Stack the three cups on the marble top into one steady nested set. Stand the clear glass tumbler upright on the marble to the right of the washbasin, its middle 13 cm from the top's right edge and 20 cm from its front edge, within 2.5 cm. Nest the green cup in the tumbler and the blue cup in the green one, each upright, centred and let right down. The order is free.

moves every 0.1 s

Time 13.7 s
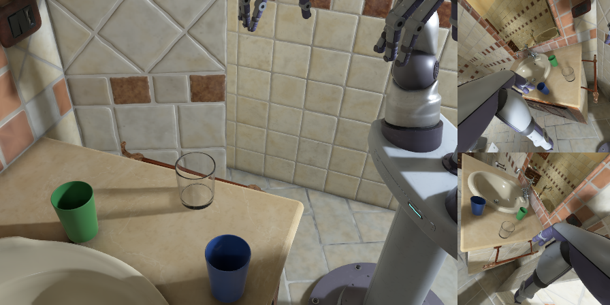C540 R527596467499600500407499464106t516488636i528615637m505616638r482616634 L568572396499600500593501536105t517512636i528385637m506384638r482384634

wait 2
Rr501490502
Rr504459498
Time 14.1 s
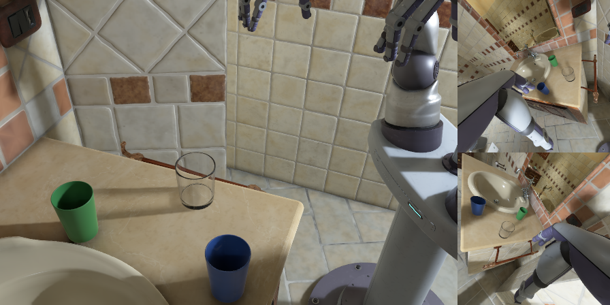C540 R527596467499600500407499464106t516488636i528615637m505616638r483614634 L568572396499600500593501536105t517512636i528385637m506384638r482384634

Rr506431479
Rr505432459
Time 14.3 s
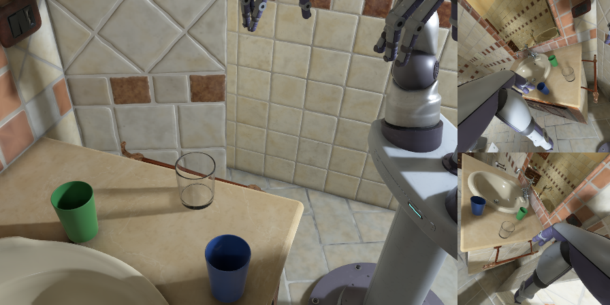C540 R527596467499600500407499464106t516488636i528615637m506616638r485589635 L568572396499600500593501536105t517512636i528385637m506384638r482384634

Rr503459464
Rr501483474
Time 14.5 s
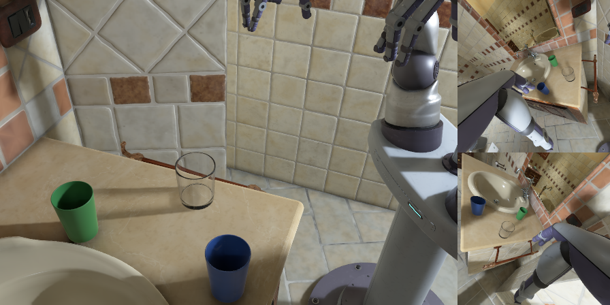C540 R527596467499600500407500464106t516488636i528615637m505616638r489536601 L568572396499600500593501536105t517512636i528385637m505384638r482384634

Rr500495488
Rr500497492
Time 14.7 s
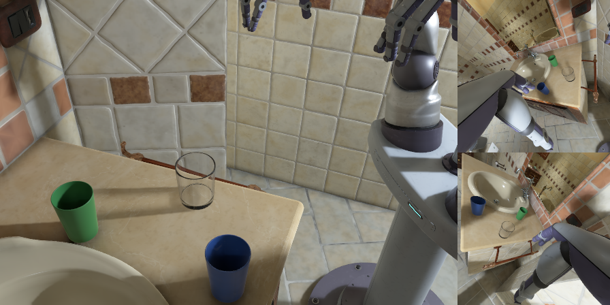C540 R527596467499600500407500464106t516488636i528615637m506616638r489532592 L568572396499600500593501536105t517512636i528385637m505384638r482384634

R497503496499500500500t500505501i500495501m500495500
R491509490497501499500
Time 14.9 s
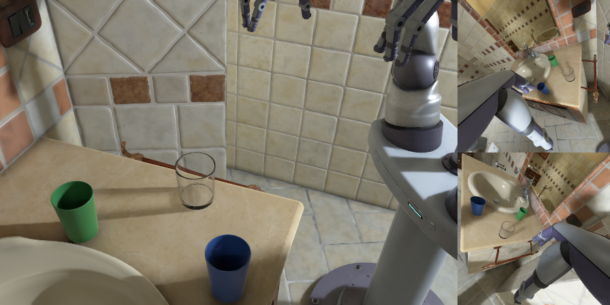C540 R526596466499600499407499464106t517489636i528614638m506615638r489531588 L569572396499600500593501536105t517512636i528385637m506384638r482384634

R484516482495502498500
R478522475493502497500t500505501r500500499
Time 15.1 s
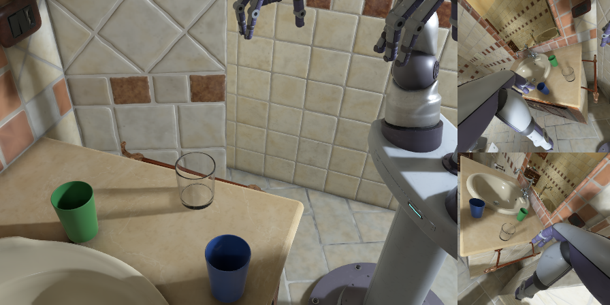C540 R523599463501600496406499466102t517492637i528610638m505611638r489531588 L568572397499600500593501536105t517512636i528385637m505384638r482384634

R474527469491502497500t500501500m500499500r500500501
R472529468491503498500r500500501
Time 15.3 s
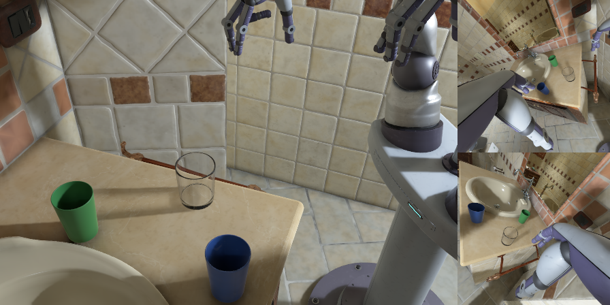C540 R517605456503599490406500467099t517495637i528610638m506611638r489531588 L568572396499600500593501536105t517512636i528385637m506384638r482384634

R472529467491503498500t500498500
R472528467491502497500
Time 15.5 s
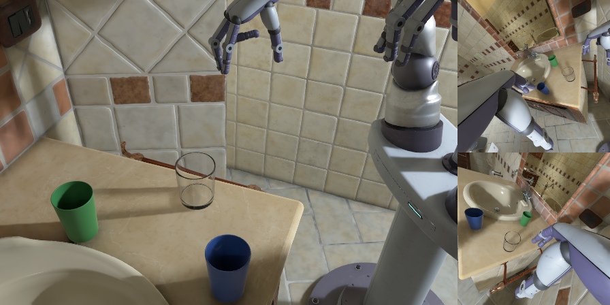C540 R511611449505598483405499469100t517493637i528610638m505610638r489531589 L568572396499600500593501536105t517512636i528385637m505384638r482384634

R472528467490503497500
R472529468490503498500
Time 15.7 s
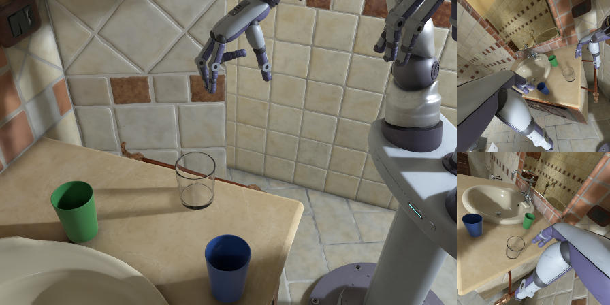C540 R504618441507597476404500471101t517492637i528610638m506610638r489531589 L568572396499600500593501536105t517512636i528385637m505384638r482384634

R473528468491503498500
R472529468491503497500
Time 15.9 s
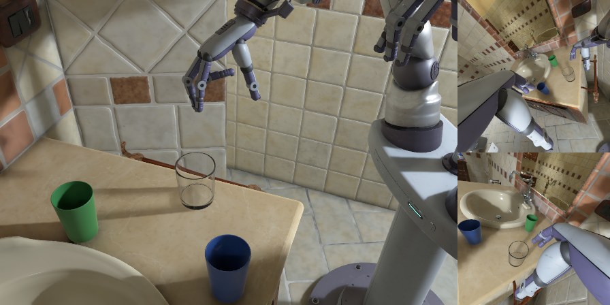C540 R498624434508595469404500473101t517493637i528610638m506610638r489531589 L568572396499600500593501536105t517512636i528385637m506384638r482384634

R473529468490502497500
R473528469491503498500
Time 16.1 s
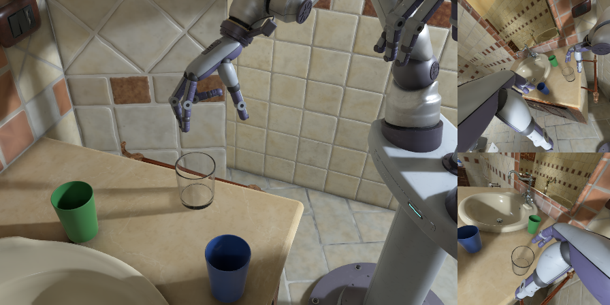C540 R492630427510592463403500474101t517493637i528610638m505610638r489531589 L568572396499600500593501536105t517512636i528385637m506384638r482384634

R477522474493503498500
R484516481494502499500
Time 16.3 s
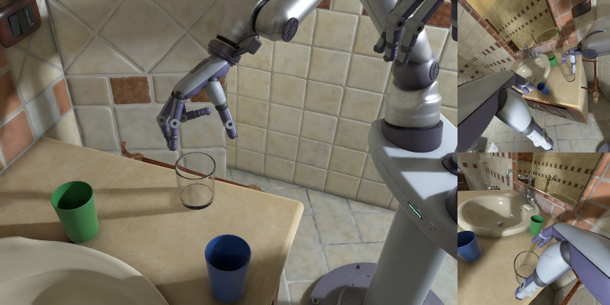C540 R487635420511590458403501476101t517493637i528610638m505610638r489531589 L568572396499600500593501536105t517512636i528385637m506384638r482384634

R490509489496501500500
hold
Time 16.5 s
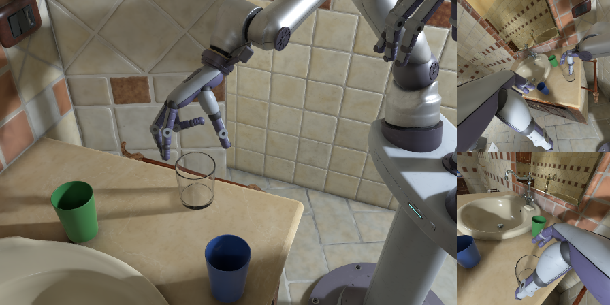C540 R485638418511588455403500477101t517493637i528610638m505610638r489531589 L568572396499600500593501536105t517512636i528385637m505384638r482384634

hold
hold
R500501500
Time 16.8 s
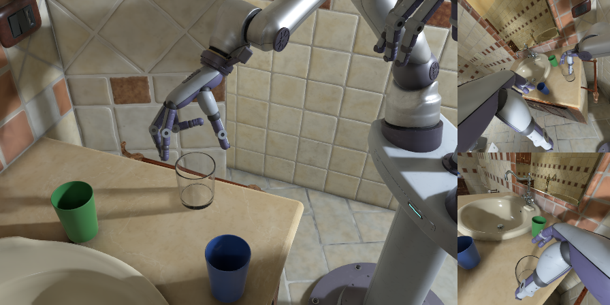C540 R484638418511588454403500477101t517493637i528610638m506610638r489531589 L568572396499600500593501536105t517512636i528385637m506384638r482384634

R500508501
R499516502
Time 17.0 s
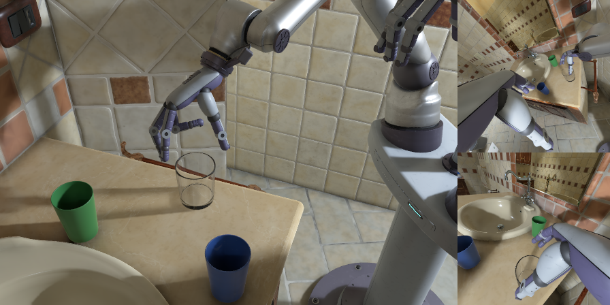C540 R484639418511588454403500477101t517493637i528610638m506610638r489531589 L568572396499600500593501536105t517512636i528385637m505384638r482384634

R499522502
R500526501
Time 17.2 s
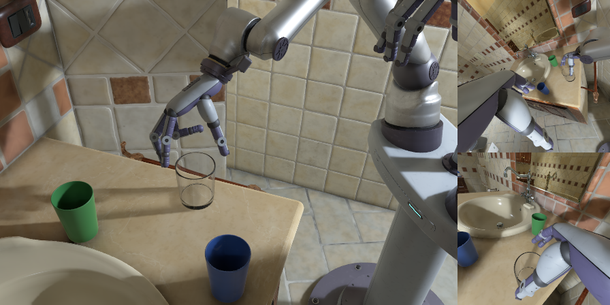C540 R484644418511588454403500477101t517493637i528610638m505610638r489531589 L568572396499600500593501536105t517512636i528385637m506384638r482384634

R500523501
R500518500
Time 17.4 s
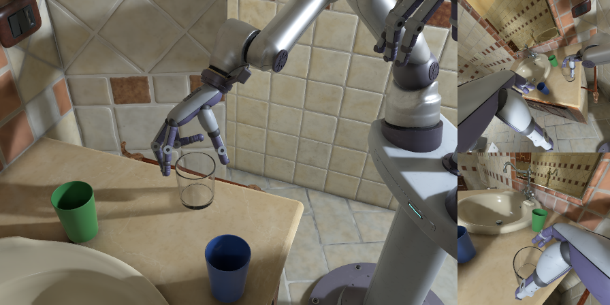C540 R484649418511588454403500477101t517493637i528610638m506610638r489531589 L568572396499600500593501536105t517512636i528385637m506384638r482384634

R500510500
hold
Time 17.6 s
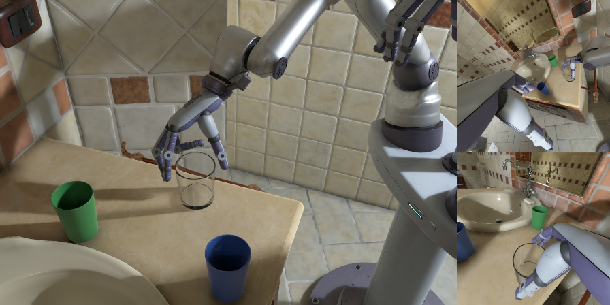C540 R484652418511588454403500477101t517493637i528610638m506610638r489531589 L568572396499600500593501536105t517512636i528385637m506384638r482384634

hold
hold
R500500500t500502500i500498500m500497500
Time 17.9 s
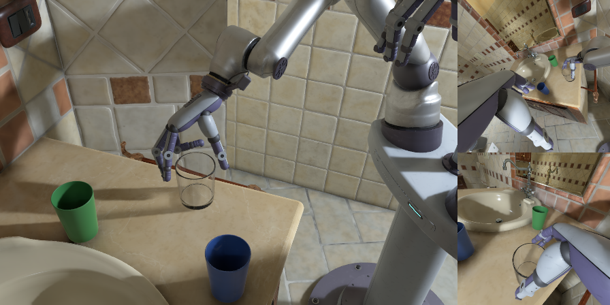C540 R484652418511588454403500477101t517493637i528610638m506610638r489531589 L568572396499600500593501536105t517512636i528385637m506384638r482384634

R500501500t500507500i499493500m500492500
Rt500511500i499489500m500488500
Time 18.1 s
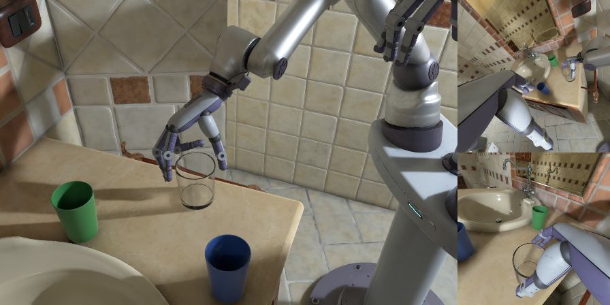C540 R484652418511588454403500477091t517498637i527605639m505605638r489531589 L568572396499600500593501536105t517512636i528385637m505384638r482384634

Rt500510499i499490499m500488500
Rt500509499i499491499m500488500
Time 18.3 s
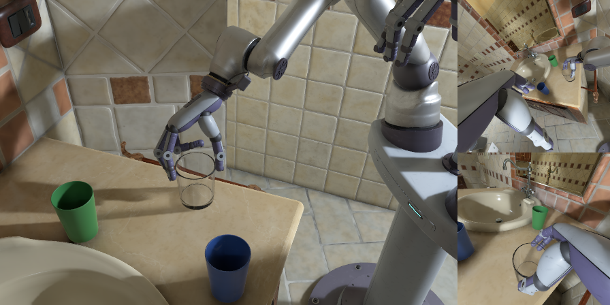C540 R484652418511588454403500477076t517505637i527598638m505597638r489531589 L568572396499600500593501536105t517512636i528385637m505384638r482384634

Rt500510500i499490500m500488500
Rt499500500i499487500m500492500
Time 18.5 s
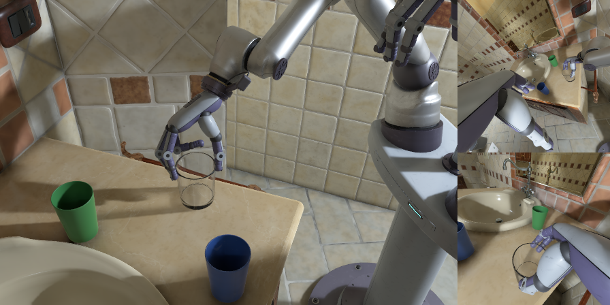C540 R484652418511588454403500477072t517505637i526594638m505593638r489531589 L568572396499600500593501536105t517512636i528385637m505384638r482384634

Rt500508500i500497500m500498499r500500498
Rt501518500i500496500m500496499r500499495
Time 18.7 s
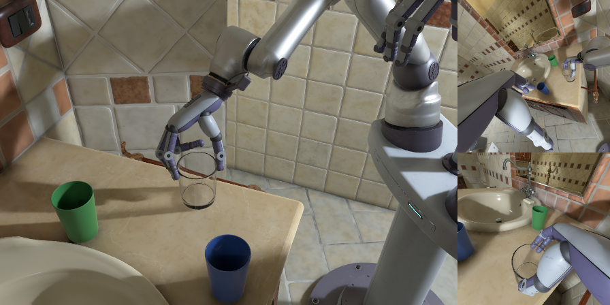C540 R484652418511588454403500477072t516504637i526593638m505592638r489531588 L568572396499600500593501536105t517512636i528385637m505384638r482384634

R500498499t501527499i500495500m500494499
R499489497t501523499i499492500m500492499r500499495
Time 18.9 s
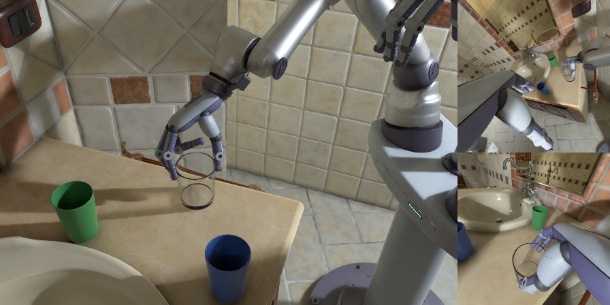C540 R484651418511588455403500477070t516508637i526595638m506594638r489530584 L568572396499600500593501536105t517512636i528385637m506384638r482384634

R499481491t501522498i499489499m500489498r500499495
R498482475i499488499r500499495
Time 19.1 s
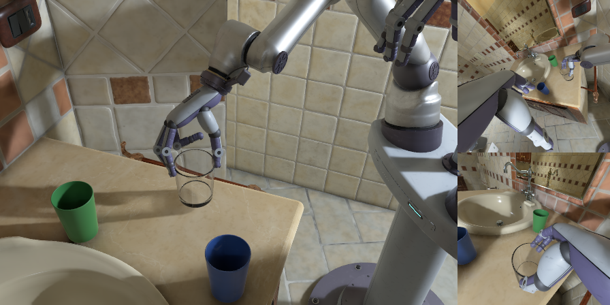C540 R484647415511588454403500477070t516508637i526595638m506593638r489529581 L568572397499600500593501536105t517512636i528385637m505384638r482384634

R496490461r500499495
R496501467t503521498r500499495
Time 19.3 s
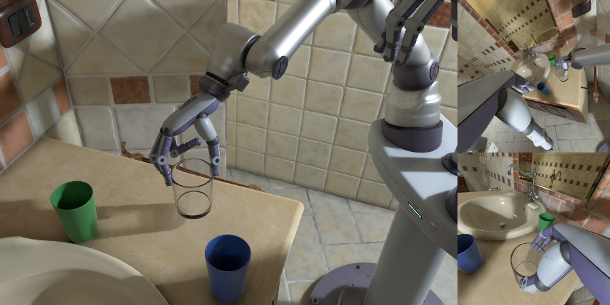C540 R483646406511588455403500477069t516508637i527595638m505592638r489528578 L568572396499600500593501536105t517512636i528385637m506384638r482384634

R498509480r500499495
R499508492r500499495
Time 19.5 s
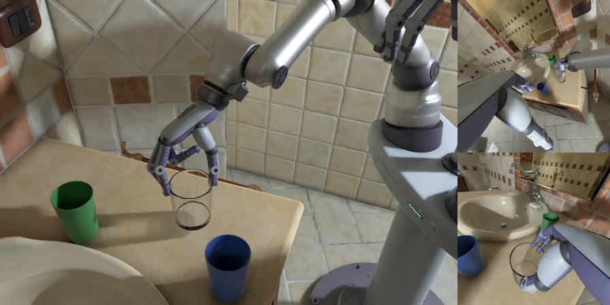C540 R482648403511589455403500477069t516508637i527595638m505592638r489528575 L568572396499600500593501536105t517512636i528385637m505384638r482384634

Ri499487500m500492499r500500495
hold
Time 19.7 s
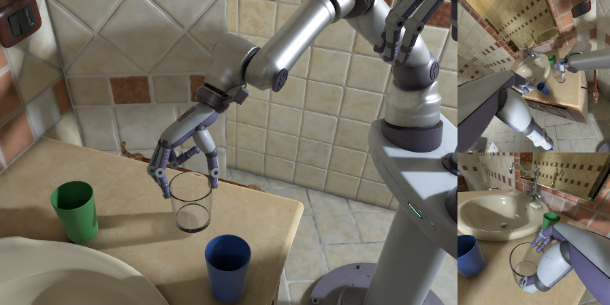C540 R482649403511588455403500477069t516508637i527595638m506592638r489528572 L568572397499600500593501536105t517512636i528385637m506384638r482384634

hold
R499502503
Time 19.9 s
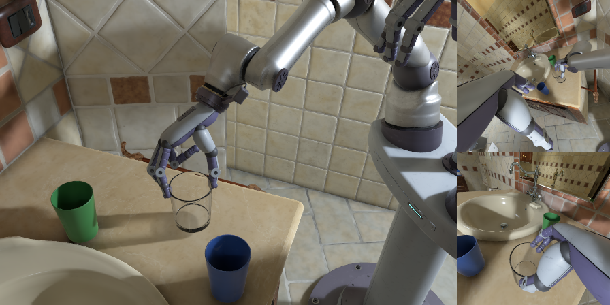C540 R482649403511588454403500477069t516508637i527596638m506592638r489528571 L568572396499600500593501536105t517512636i528385637m506384638r482384634

R499505505
R499506504
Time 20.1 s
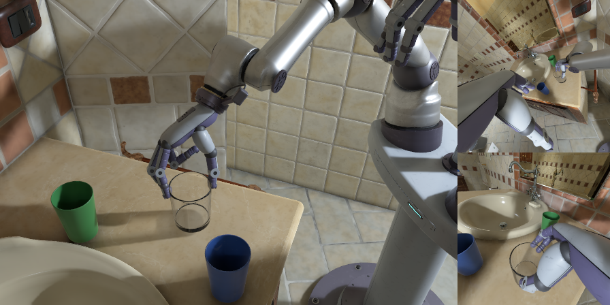C540 R482650404511588454403500477069t516508637i527596638m506592638r489528571 L568572396499600500593501536105t517512636i528385637m505384638r482384634

R500505502
R500504501
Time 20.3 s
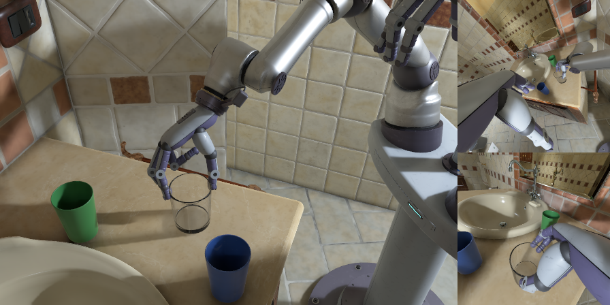C540 R482651405511588454403500477069t517508637i527596638m506592638r489528571 L568572396499600500593501536105t517512636i528385637m505384638r482384634

hold
hold
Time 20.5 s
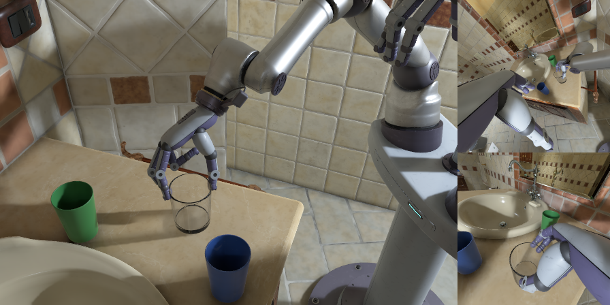C540 R482651405510588454403500477069t517508637i527596638m506592638r489528571 L568572396499600500593501536105t517512636i528385637m505384638r482384634

Rt501510500i499493500m500496499
R500500500t499500500i500499500m500501500
Rt500499500i500501500
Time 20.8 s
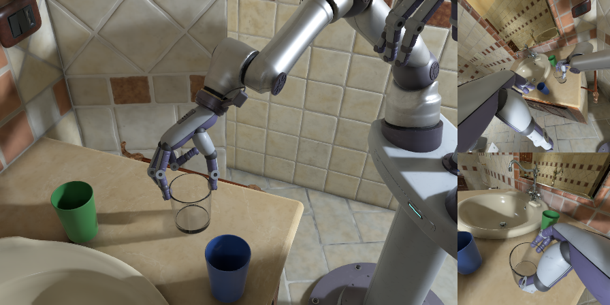C540 R482651405511588454403500477070t517507637i527596638m505592638r489528571 L568572396499600500593501536105t517512636i528385637m506384638r482384634

Rt500499500i500502500m500502500
Rt500499500i500502500m500502500
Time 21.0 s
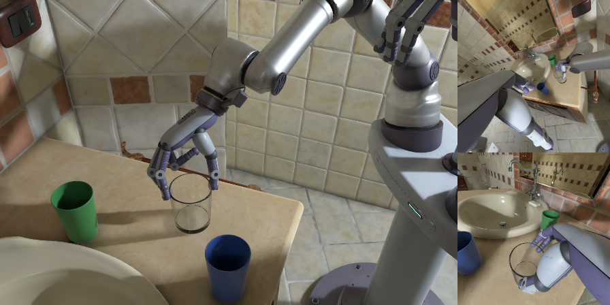C540 R482651405511588454403500477073t517506637i527597638m506593638r489528571 L568572396499600500593501536105t517512636i528385637m506384638r482384634

Rt500498500i500503500m500503500
Rt500492500i501508500m500510500r500500507
